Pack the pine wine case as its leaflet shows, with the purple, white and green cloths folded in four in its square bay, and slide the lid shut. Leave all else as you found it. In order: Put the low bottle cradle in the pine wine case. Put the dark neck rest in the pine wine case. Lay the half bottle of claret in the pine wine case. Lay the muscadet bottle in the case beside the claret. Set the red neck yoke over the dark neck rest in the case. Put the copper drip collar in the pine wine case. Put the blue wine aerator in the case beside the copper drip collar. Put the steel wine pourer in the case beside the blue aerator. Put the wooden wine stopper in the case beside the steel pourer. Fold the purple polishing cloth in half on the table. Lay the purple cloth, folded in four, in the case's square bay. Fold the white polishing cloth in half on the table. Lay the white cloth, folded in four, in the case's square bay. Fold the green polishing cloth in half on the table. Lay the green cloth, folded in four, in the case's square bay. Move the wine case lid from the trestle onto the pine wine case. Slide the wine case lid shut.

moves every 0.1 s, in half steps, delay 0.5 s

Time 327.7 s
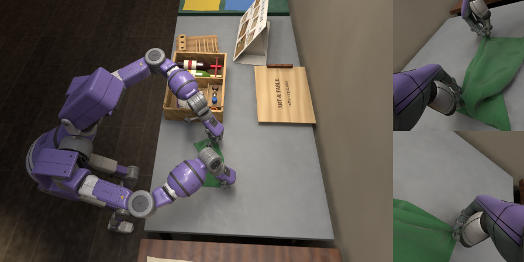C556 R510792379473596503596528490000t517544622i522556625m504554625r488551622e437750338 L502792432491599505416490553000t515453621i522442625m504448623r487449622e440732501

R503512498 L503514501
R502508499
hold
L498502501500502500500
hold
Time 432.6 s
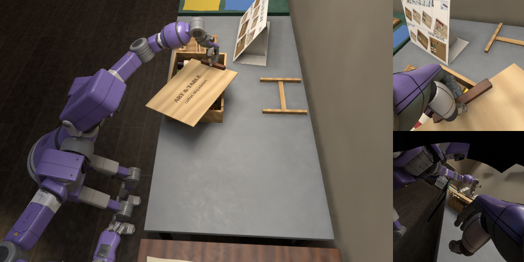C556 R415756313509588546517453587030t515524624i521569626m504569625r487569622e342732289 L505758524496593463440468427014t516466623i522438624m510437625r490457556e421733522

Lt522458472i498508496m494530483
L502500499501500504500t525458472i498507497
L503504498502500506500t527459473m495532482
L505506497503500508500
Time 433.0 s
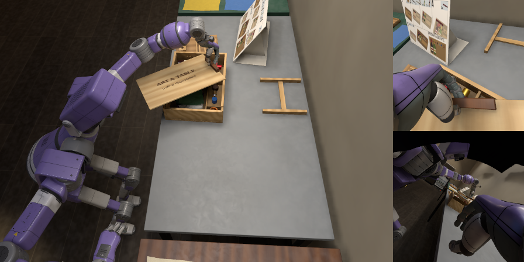C556 R415756313509588546517453587030t515524624i521569626m504569625r487569622e342732289 L505758524497593463440468427008t501463620i524445623m510434625r490457556e421733523

L508506497503500508500t527458471i498510496m496532481
L508506497503500508500
L509508496504500509500t522456469i498515494m498530483
L511508495504502509500t517455469i497519492m499527485
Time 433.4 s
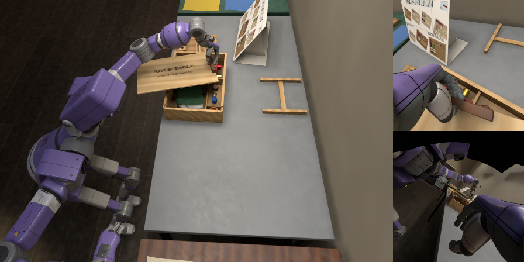C556 R415756313509588546517453587030t515524624i521569626m504569625r487569622e342732289 L506759524496593463440468427009t502462620i523445623m508433626r490457556e422733522

L509508496503502508500i497522490m500522488
L509508496502502506500t502454469i497523490m500517490
L511508498502502506500t494457471i499525489m500512493
L512510497502502503500t488462475i500529487m501505498
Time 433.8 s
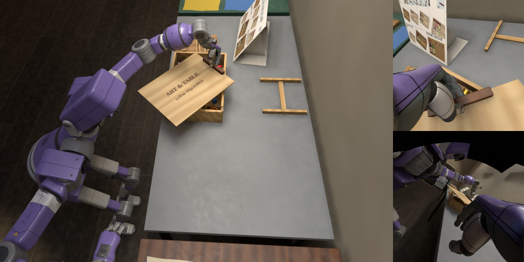C556 R415756313509588546517453587030t515524624i521569626m504569625r487569622e342732289 L508761523492594467440469426013t522466623i523437625m505440623r490457556e425733520

L512510497502502503500t487470481i503529488m500504501
L511510495501502504500t490484490i502521491m500504500
L509514496507502503500t491490496m499506498
L509516496508502502500t483526516i503489505m501489509r500503510
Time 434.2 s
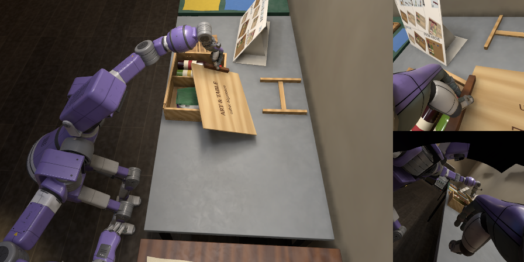C556 R415756313509588546517453587030t515524624i521569626m504569625r487569622e342732289 L510763523487595471441469426000t537450616i515436625m505457614r490457556e429732516

L511512498505502504500t483523515i503493504m501490510
L508506497t483521514i503495504
Lt484515509i502499502r500500503
Li502500501
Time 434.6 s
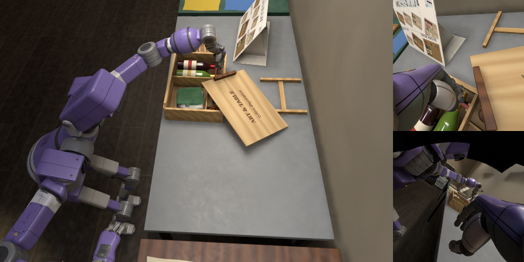C556 R415756313509588546517453587030t515524624i521569626m504569625r487569622e342732289 L512766522484596475440471425000t532435610i521450621m505460615r490457556e432732513

L498494501t484515505i501502501
L497484499t485512504i500499501m500502499r500500499
L494468499t485511503r500500497
L491454501t486510503i500498501
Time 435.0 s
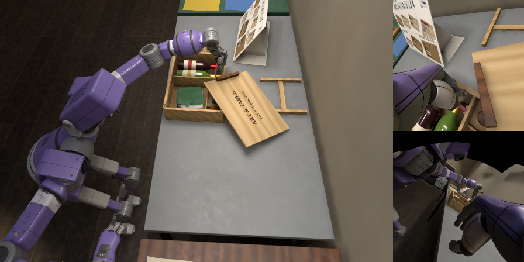C556 R415756313509588546517453587030t515524624i521569626m504569625r487569622e342732289 L513767522482596477440471425000t532443618i522446625m506450625r490460566e434733511

L491450497500506500500i500497502r500500497
L492452484500518500500t487511504r500499498
L496466476499526498500t491511504i500496501
L498484472496530498500t491513504i500494502m500497501r500500501
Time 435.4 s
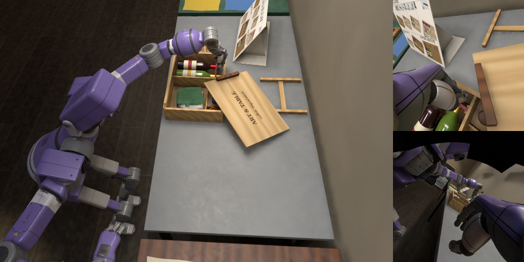C556 R415756313509588546517453587030t515524624i521569626m504569625r487569622e342732289 L513763522483596476440471425000t531446618i521448625m506451624r490460565e434731511

L499496474497530499500t490517504i500492502m500493501r500501504
L499500474499528498500t490517504i501491502m500492501
L501500473498530497500t494510502i500497501m500493501
L501502473496530498500t496504501m500496500r500500501
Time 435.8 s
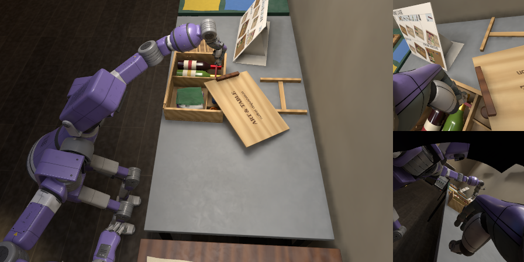C556 R415756313509588546516453587030t515524624i521569626m504569625r487569622e342732289 L511753518480596479430471435000t530448617i520448626m506452624r490459562e433727511

L501500473497530499500t497502501i501499500m500497500
L501500473497530499500t498500501i502498500
L501500473499528498500t499500501i502497500
L499500474498528497500t499500501i501500498e498496504
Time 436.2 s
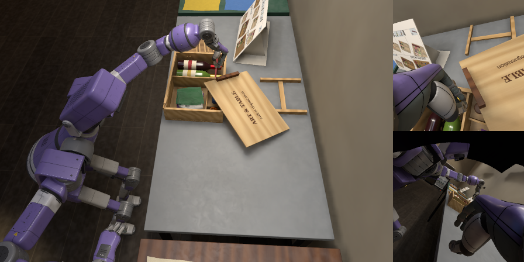C556 R415756313509588546516453587030t515524624i521569626m504569625r487569622e342732289 L511753513478596482418471451009t520465621i521440628m506444625r490460565e432729512

L499500474496530498500i501501498m500499500
L499500474496530498500t499500501
L501500473499530498500t499501501i501499500m500498500
L501500473499530498500i501500499
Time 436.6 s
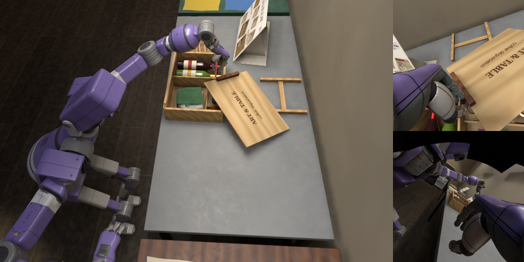C556 R415756313509588546516453587030t515524624i521569626m504569625r487569622e342732289 L511753507475596486409472471013t517467623i522438628m506441625r490460566e432730512

L500500471496530498500i500499499m500498500
L499498474496528498500
L501498473499530498500t500501500i500498500m500498500
L501500473499530498500
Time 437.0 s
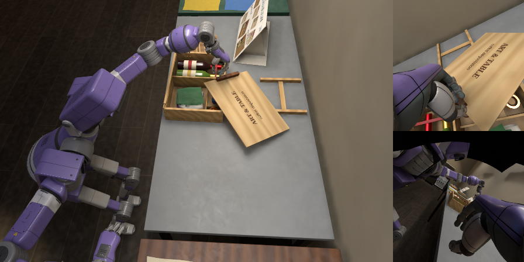C556 R415756313509588546516453587030t515524624i521569626m504569625r487569622e342732289 L511753502474596490404473493013t516467624i523439626m506440625r490460566e432730512

L500500471497530499500t500502500i500498500m500498500
L499500474497530499500
L499500474498530497500t500502500i500498500m500498500
L500500471498530497500
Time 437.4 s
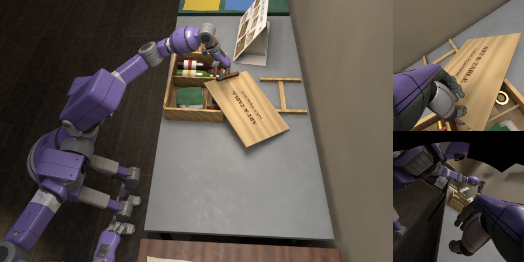C556 R415756313509588546516453587030t515524624i521569626m504569625r487569622e342732289 L511753496474596495404475515016t515468624i523438625m506438625r490460566e434730511

L500500471499530498500t500502500i500498500m500498500
L498500472499530498500
L498500472497530499500t500502500i500498500
L499500474497528499500m500499500
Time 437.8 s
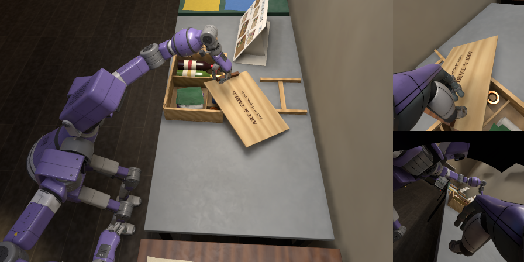C556 R415756313509588546516453587030t515524624i521569626m504569625r487569622e342732289 L511753490474597499410476537020t515470624i523436625m506436625r490460566e436731508

L501500473498530497500t500502500m500498500
L499500474498530497500i500499500
L498500472497530499500t500502500i500498500m500498500
L499500474497530499500e513492479
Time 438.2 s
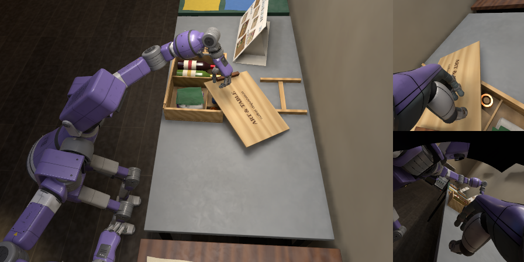C556 R415756313509588546516453587030t515524624i521569626m504569625r487569622e342732289 L511753483476597504422478559024t515472624i523434625m506434625r490460566e438731505

L499498474499528498500m500499500e511492483
L500498478499524498500e509496484
L501500483499518498500t500501500e509498484
L499500488499514498500e506498491
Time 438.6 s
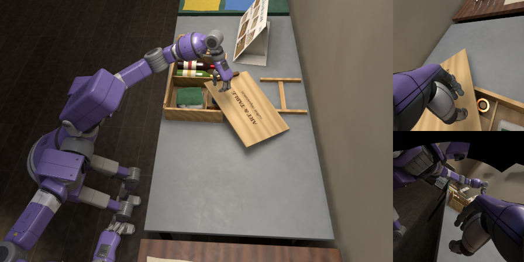C556 R415756313509588546516453587030t515524624i521569626m504569625r487569622e342732289 L511753478479597507435480574027t515474624i524433625m506432625r490460566e441731501

L499500491
L501500497500504500500
hold
L500500500
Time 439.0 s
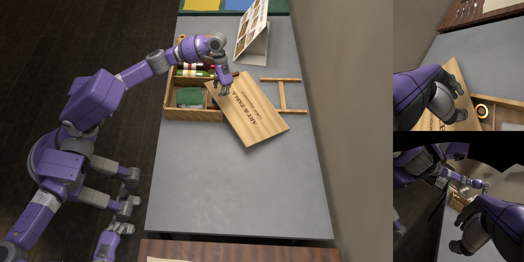C556 R415756313509588546516453587030t515524624i521569626m504569625r487569622e342732289 L511753473482598510449482584029t515475624i524431625m506431625r490460566e443730497

hold
Lt500501501i500498501m500499500
Lt500508502i500490502m500495501r500501504
Lt500520502i499477502m500483502r500501521
